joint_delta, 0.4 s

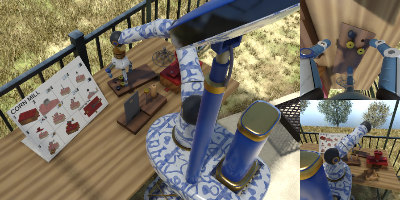R joints -135 -64 -121 88 -59 64 53, 576 -94 92, -1 -1 -100, 90 -44 0, 105, tips 0 -61 146, 53 30 147, -53 30 147. Torso joints 581. Base. Camera -272 623 1233, 43 -47 -77, -74 -67 0

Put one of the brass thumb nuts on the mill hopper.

R495479483504479473511499t500500500i500500500m500500500 B500500500
